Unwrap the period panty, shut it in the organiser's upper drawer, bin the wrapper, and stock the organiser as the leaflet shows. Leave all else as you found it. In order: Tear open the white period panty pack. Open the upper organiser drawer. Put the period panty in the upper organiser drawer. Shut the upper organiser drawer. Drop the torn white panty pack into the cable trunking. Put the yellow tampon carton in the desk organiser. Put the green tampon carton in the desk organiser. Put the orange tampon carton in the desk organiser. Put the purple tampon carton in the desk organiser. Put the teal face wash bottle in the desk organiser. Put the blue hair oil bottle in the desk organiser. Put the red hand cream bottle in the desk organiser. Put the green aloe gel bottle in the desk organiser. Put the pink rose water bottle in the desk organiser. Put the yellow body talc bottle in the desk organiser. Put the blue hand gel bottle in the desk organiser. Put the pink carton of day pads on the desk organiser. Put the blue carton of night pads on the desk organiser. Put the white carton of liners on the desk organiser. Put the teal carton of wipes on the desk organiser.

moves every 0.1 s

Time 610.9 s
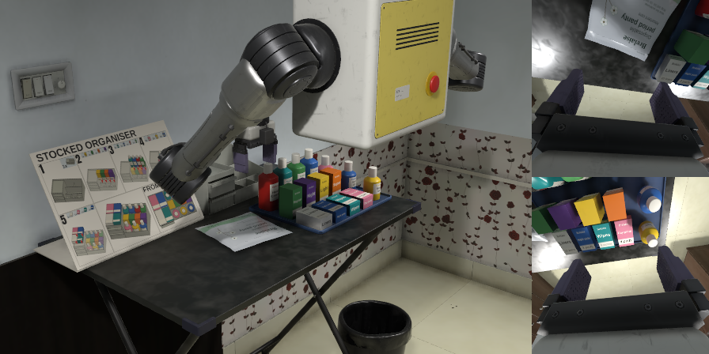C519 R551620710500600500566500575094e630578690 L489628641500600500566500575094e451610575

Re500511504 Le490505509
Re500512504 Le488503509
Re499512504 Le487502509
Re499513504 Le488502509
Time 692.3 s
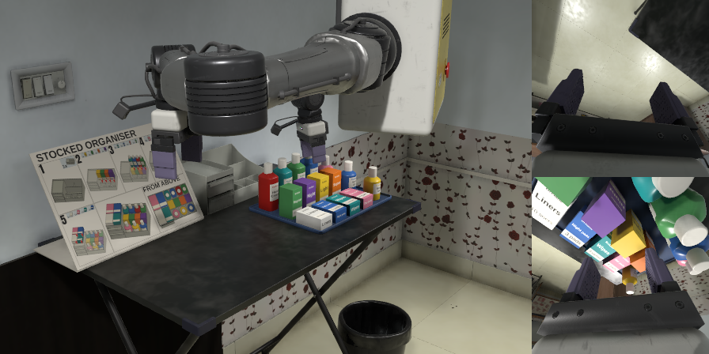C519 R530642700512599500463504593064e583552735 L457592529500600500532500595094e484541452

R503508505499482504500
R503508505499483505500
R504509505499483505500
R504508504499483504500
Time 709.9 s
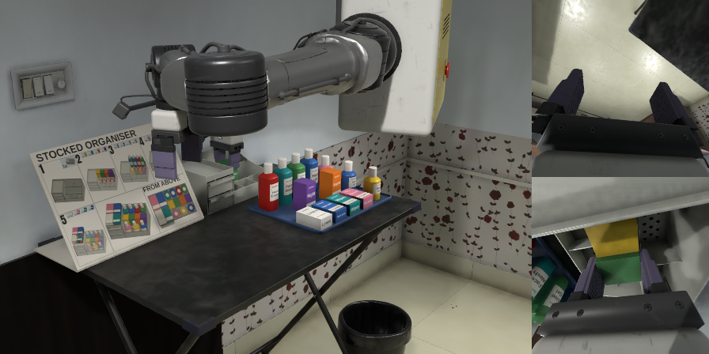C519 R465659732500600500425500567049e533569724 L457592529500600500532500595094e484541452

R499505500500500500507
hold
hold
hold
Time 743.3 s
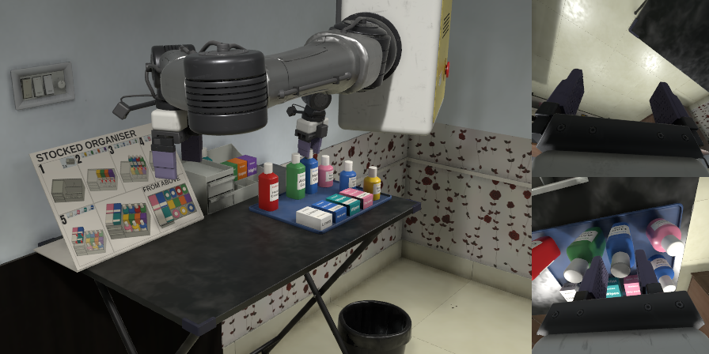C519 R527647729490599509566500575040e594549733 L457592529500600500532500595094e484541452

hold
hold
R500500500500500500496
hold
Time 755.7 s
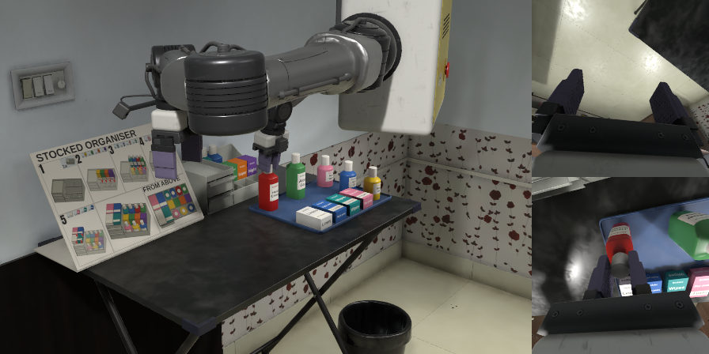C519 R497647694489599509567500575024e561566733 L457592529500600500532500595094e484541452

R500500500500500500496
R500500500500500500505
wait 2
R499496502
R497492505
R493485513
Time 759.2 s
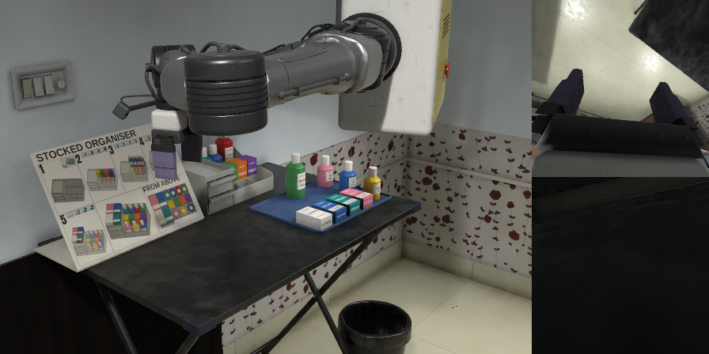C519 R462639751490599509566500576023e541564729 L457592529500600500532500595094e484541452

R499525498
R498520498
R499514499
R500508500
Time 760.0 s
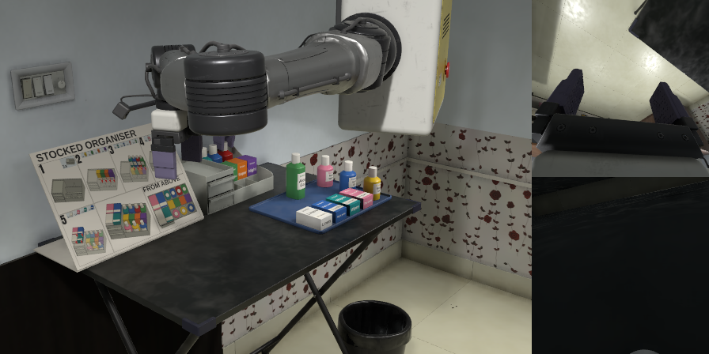C519 R461648750490599508566501576033e538569726 L457592529500600500532500595094e484541452

hold
hold
hold
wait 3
R500494500
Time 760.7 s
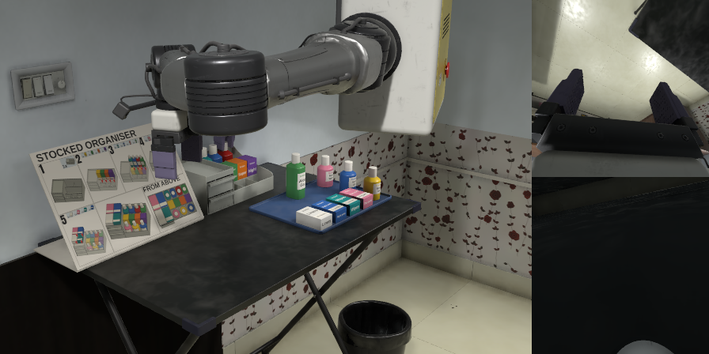C519 R461648751490599508566501576030e538569726 L457592529500600500532500595094e484541452

R502487499
R509482495
R518481490500500500510
R530486483
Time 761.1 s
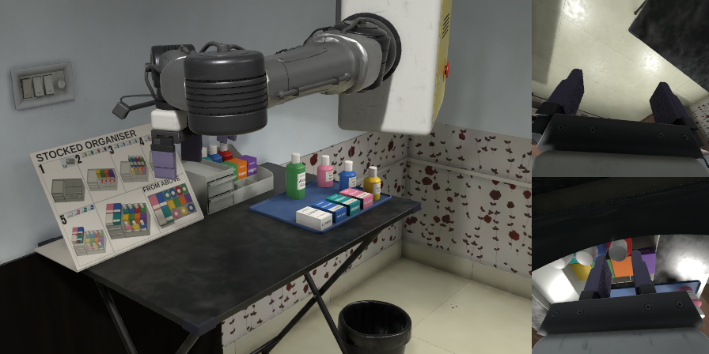C519 R465641748489599508566501576030e545565730 L457592529500600500532500595094e484541452

R539492477e540485514
R544496474
R545497473
R546498473500501500500
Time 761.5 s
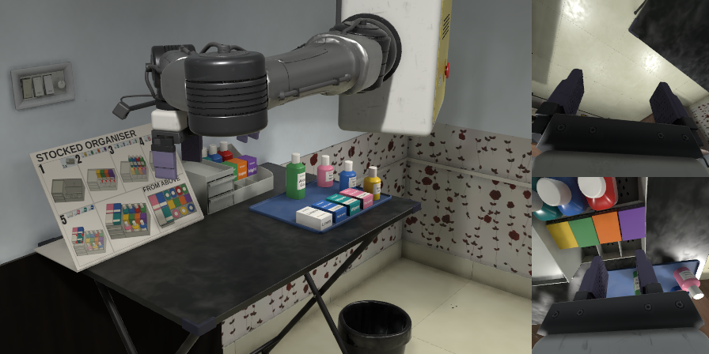C519 R481638739489599509566501576040e563559735 L457592529500600500532500595094e484541452

R547498473
R547497473
R546497473
R543498474
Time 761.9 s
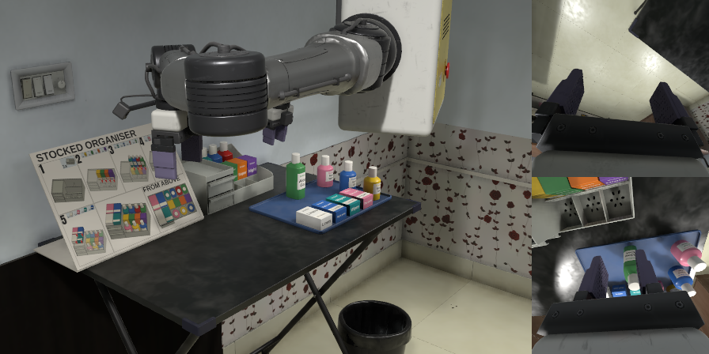C519 R503636726489599509566500575040e580554735 L457592529500600500532500595094e484541452

R540499477
R530498483500501499500
R519499489
R508500494
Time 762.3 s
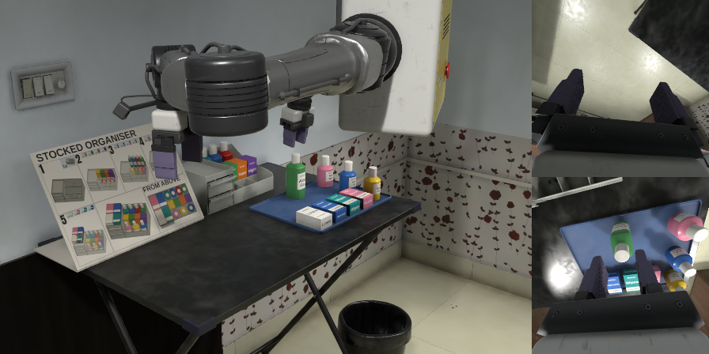C519 R517636718490599509567500574040e590551734 L457592529500600500532500595094e484541452

hold
hold
hold
hold
R500503500
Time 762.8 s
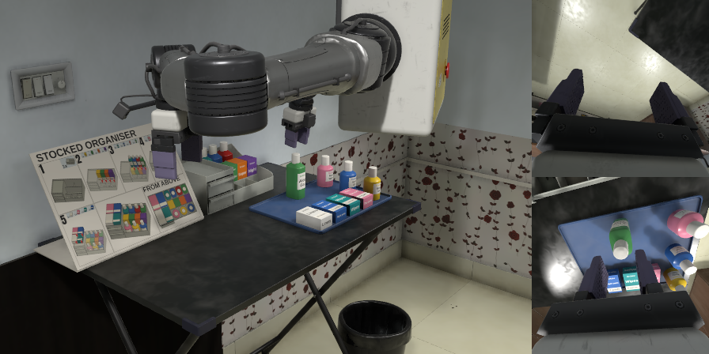C519 R517636717490599509567500574040e590551734 L457592529500600500532500595094e484541452

R500508500
R500514500
R500518500
R501519500500499500500
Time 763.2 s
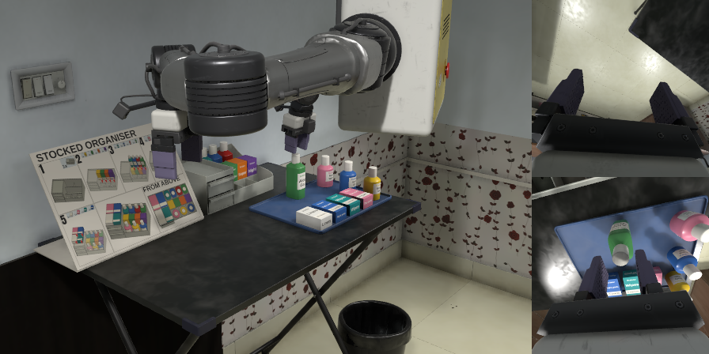C519 R517641717490599509567500574040e588553734 L457592529500600500532500595094e484541452

R500517500
R500512500
R500507500
R500504500
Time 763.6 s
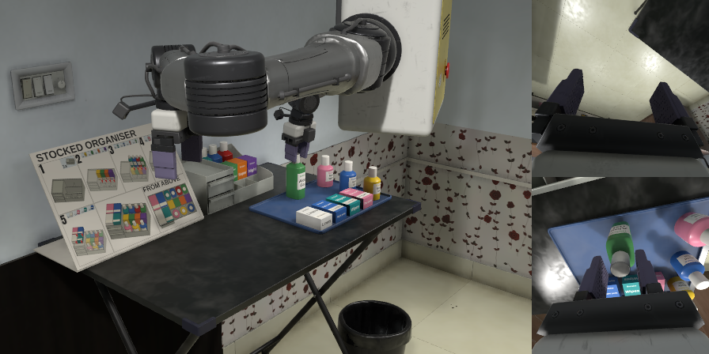C519 R517647717490599509566500575040e586555734 L457592529500600500532500595094e484541452

hold
hold
R500499500500500500496
hold
R500500500500500500496
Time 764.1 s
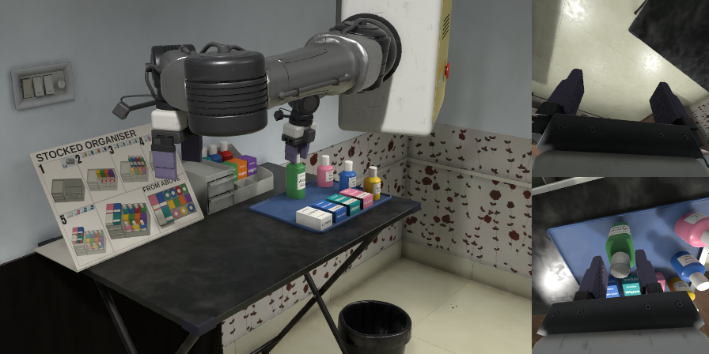C519 R517647717490599509566500575040e586555734 L457592529500600500532500595094e484541452

hold
hold
R500500500500500500496
hold
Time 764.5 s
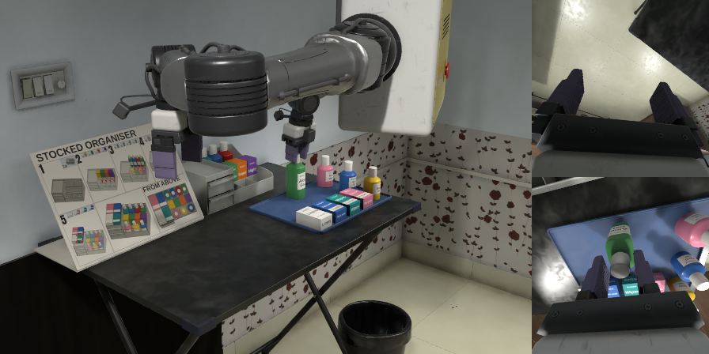C519 R517647717490599509566500575036e586555734 L457592529500600500532500595094e484541452

R500500500500500500496
R500500500500500500496
R500500500500500500496
hold
R500500500500500500496
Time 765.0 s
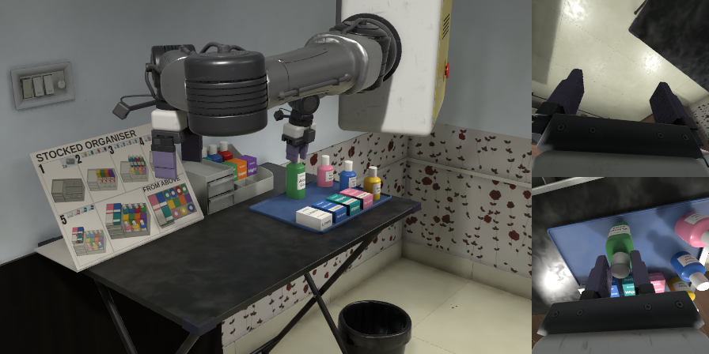C519 R517647717490599509566500575028e586555734 L457592529500600500532500595094e484541452

R500500500500500500496
hold
R500500500500500500496
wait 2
R500500500500500500496
hold
R500500500500500500496
R500500500500500500505
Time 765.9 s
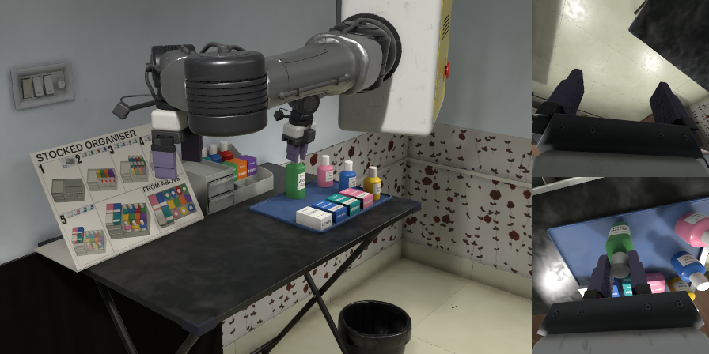C519 R517647717490599509566500575024e586555734 L457592529500600500532500595094e484541452

hold
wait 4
R499496502
R496490504
R490481508
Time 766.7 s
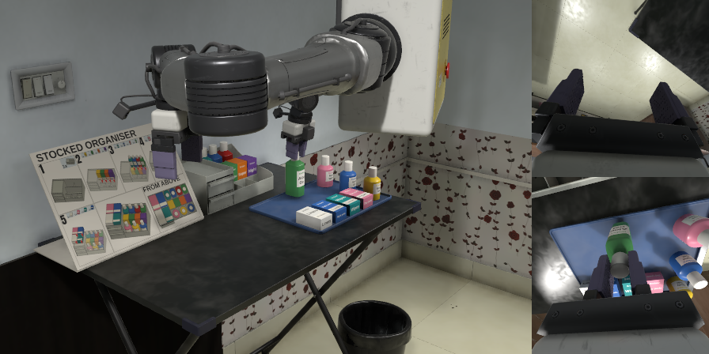C519 R516645718490599509566500575023e586555735 L457592529500600500532500595094e484541452

R483473513
R478468519
R473466522e492492502
R470468525
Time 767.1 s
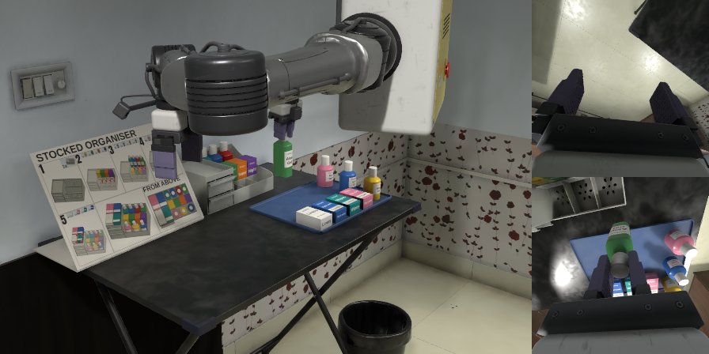C519 R506631727490599509566500575023e585552735 L457592529500600500532500595094e484541452

R467472527
R466477528
R464479529
R464482530
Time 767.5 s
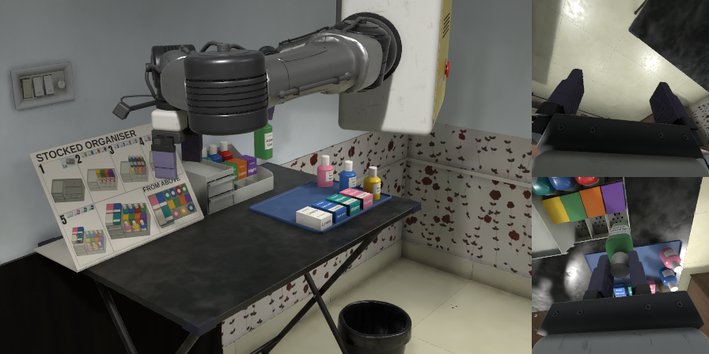C519 R493622738490599509566500575023e576552736 L457592529500600500532500595094e484541452

R465485529
R468493526e469501499
R473502522e471502498
R482507515
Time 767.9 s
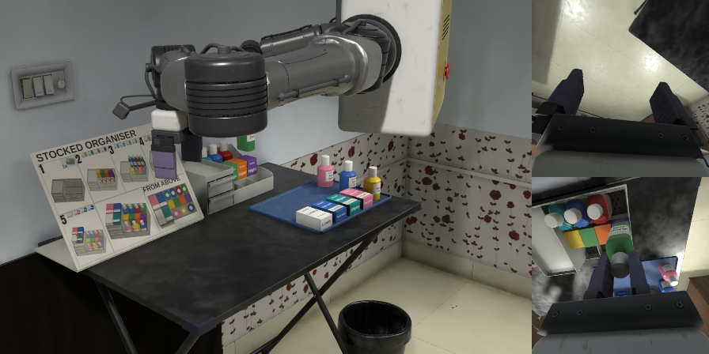C519 R478619750490599509566500575023e562554735 L457592529500600500532500595094e484542452

R490510508
R497507504
R500502501
hold
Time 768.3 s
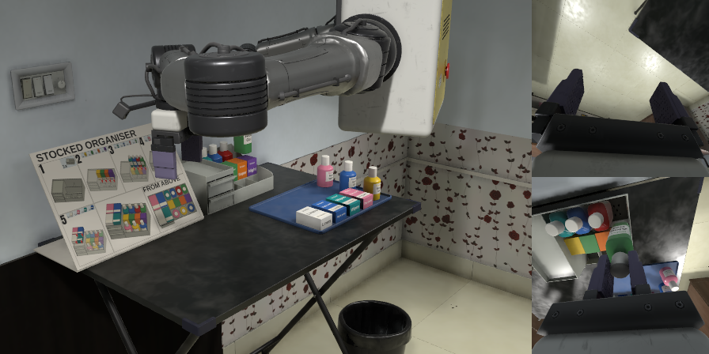C519 R476622751490599509566500575023e559555735 L457592529500600500532500595094e484542452

hold
R497499503
R493499506
R487499510500499500500
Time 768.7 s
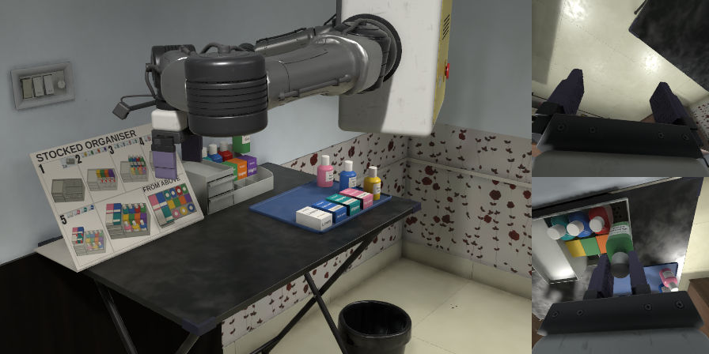C519 R475622753490599509566500575023e558555735 L457592529500600500532500595094e484542452

R484501513
R485506513
R488512511500500501500
R493520506
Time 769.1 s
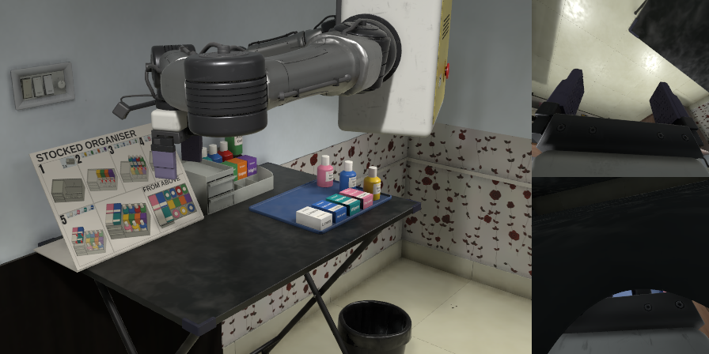C519 R469626759489599508565501576023e550558733 L457592529500600500532500595094e484542452

R497526502
R499530500
R500529500
R500527500
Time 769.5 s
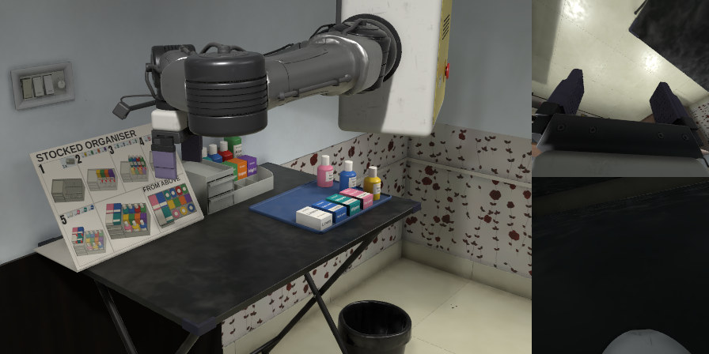C519 R468639759489599508565501576023e546564730 L457592529500600500532500595094e484542452

R500525500
R500520500
R501514500
R500508500
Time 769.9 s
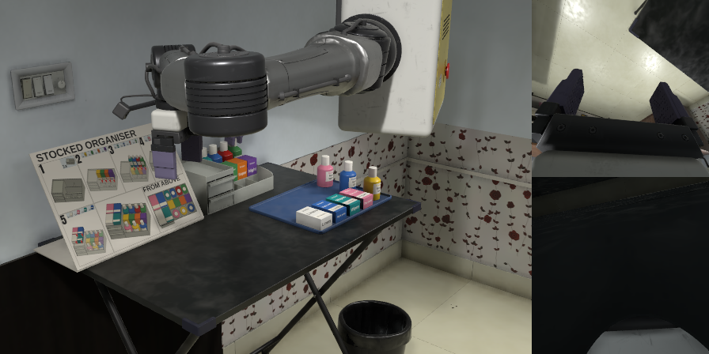C519 R468647758489599508565501576023e544569728 L457592529500600500532500595094e484542452

R500505500500499500510
R500502500500500500507
R500501501
hold
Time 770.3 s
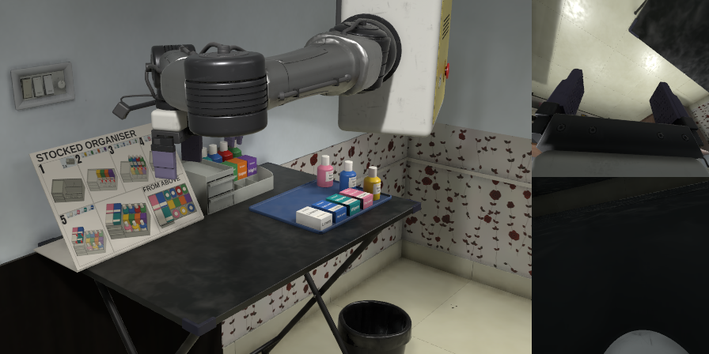C519 R468647759489599508565501576025e543569728 L457592529500600500532500595094e484542452

hold
hold
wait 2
R501494500
R502488499e505490504
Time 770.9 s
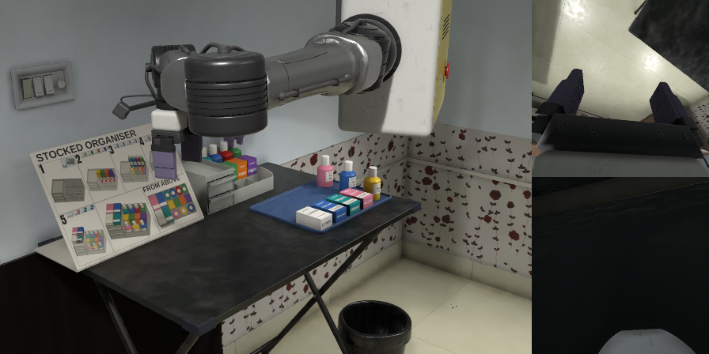C519 R468647759489599508565501576030e544569728 L457592529500600500532500595094e484542452

R509483498499500499500
R519483496499500499510
R533489494499500499500
R543496492498500498500
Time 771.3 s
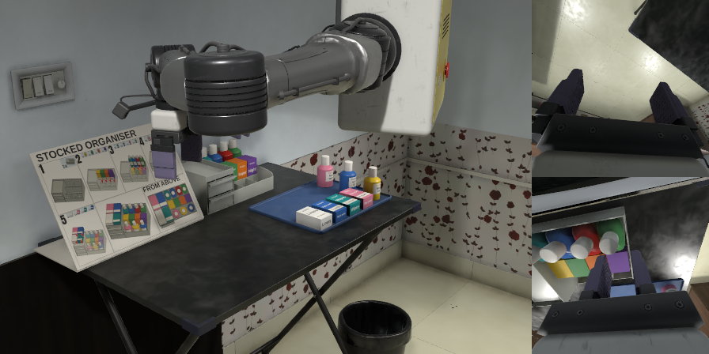C519 R476640757490599508565501576032e554563732 L457592529500600500532500595094e484541452

R549501491498500498500
R551504490498500498500
R552505489498500497500
R552506489498501497500
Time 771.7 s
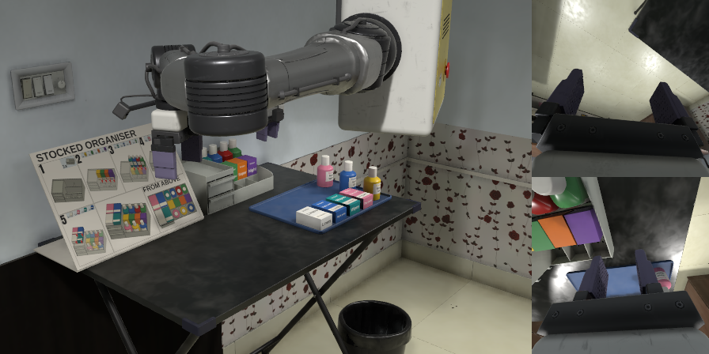C519 R496641753493600505565500576040e573558735 L457592529500600500532500595094e484541452

R551506490498501498500
R551505490498500498500
R551505490498500498500
R551505490498500497500
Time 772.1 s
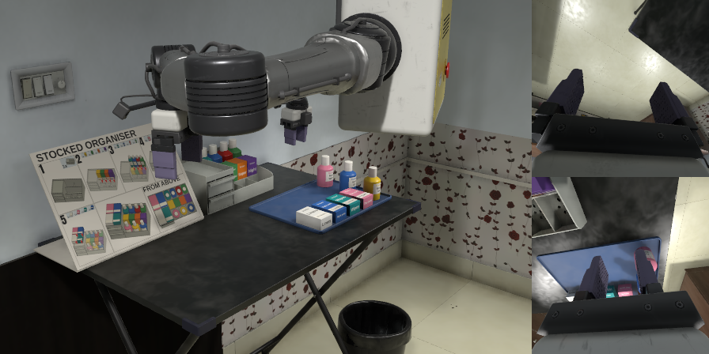C519 R521644748497600503566500575040e589552734 L457592529500600500532500595094e484541452

R548505490498500497500
R544505491498501498500
R533503493498501499500
R520502496499500499500
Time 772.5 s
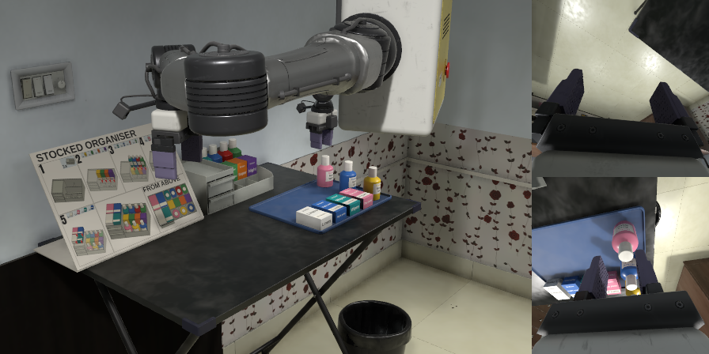C519 R540646744499600500567500574040e600545732 L457592529500600500532500595094e484541452

R509501499
hold
hold
hold
R500504500
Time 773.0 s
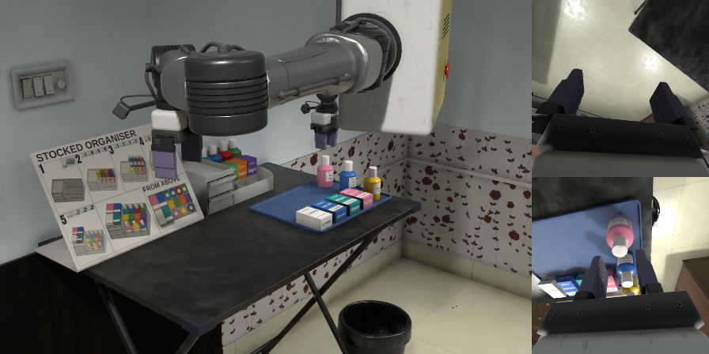C519 R542646743500600500567500575040e601544732 L457592529500600500532500595094e484541452

R500509499
R500514499
R499518500
R500519500
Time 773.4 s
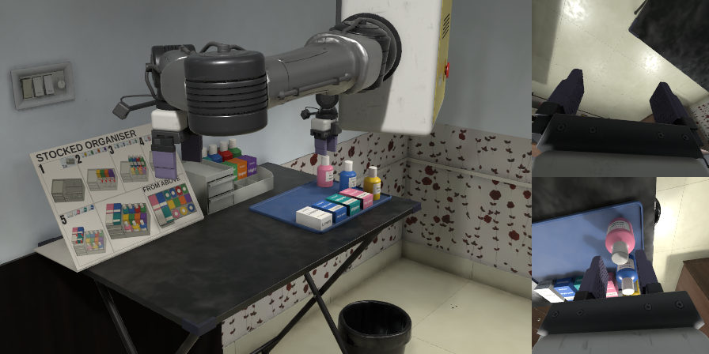C519 R542652743500600500567500575040e598547733 L457592529500600500532500595094e484541452

R500517499
R500513500
R500508500
R500503501
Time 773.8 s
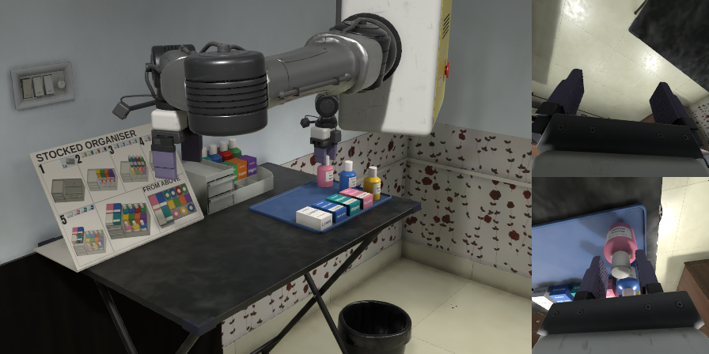C519 R542657743500600500567500575040e595550733 L457592529500600500532500595094e484541452

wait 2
R500500500500500500496
hold
R500500500500500500496
hold
